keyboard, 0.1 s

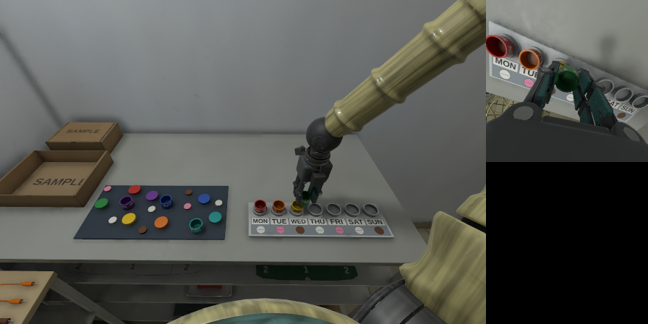R 197 549 449, -1 100 0, 99 1 10, 36. Base. Head -24 42. Camera 639, 0 67 74, 100 0 0

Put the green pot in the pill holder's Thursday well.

> d10 f6 s2 x9
